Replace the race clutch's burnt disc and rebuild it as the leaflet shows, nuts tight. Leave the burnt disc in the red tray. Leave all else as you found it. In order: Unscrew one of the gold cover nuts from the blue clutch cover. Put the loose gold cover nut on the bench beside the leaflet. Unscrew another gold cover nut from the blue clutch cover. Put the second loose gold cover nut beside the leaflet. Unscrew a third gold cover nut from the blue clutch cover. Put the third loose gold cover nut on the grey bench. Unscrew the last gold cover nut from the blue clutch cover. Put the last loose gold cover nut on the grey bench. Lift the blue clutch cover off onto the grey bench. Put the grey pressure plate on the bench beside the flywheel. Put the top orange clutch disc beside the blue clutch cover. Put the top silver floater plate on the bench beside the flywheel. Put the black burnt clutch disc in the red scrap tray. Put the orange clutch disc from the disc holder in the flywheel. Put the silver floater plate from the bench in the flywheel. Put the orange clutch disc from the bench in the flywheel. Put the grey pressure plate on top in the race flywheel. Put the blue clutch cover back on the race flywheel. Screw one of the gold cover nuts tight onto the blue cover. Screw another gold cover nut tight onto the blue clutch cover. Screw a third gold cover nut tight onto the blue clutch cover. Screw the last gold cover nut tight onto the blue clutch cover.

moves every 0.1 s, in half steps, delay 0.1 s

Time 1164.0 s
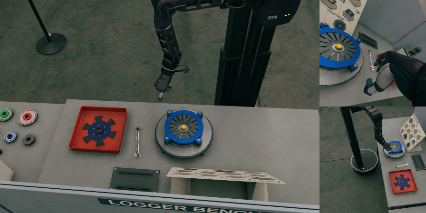C555 R483784470500600500444500417026t513513591i513566591m505536562r492534556l482533550e491674493

R486486544e495486527
Re496496518
hold
hold
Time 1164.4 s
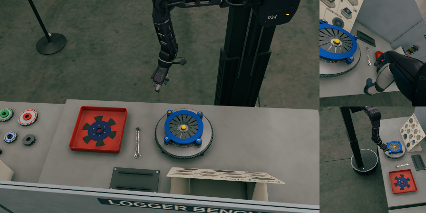C555 R481782476500600500444500417026t513513591i513566591m505536562r492534556l482533550e491672496

hold
hold
hold
hold
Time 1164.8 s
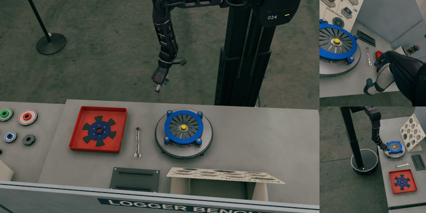C555 R481782476500600500444500417026t513513591i513566591m505536562r492534556l482533550e491672496

hold
hold
hold
hold
